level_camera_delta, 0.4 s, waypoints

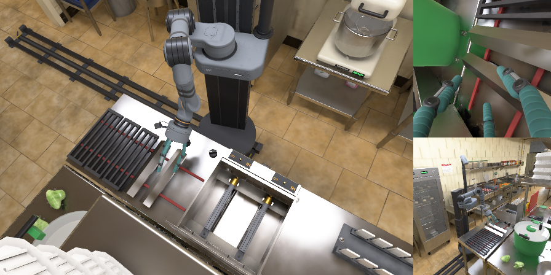R -266 1103 413, -42 63 -66, -56 39 73, 75. Base. Camera 2072, -7 89 44, 100 8 0

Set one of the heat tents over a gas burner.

R481529471500500500501 B500500500
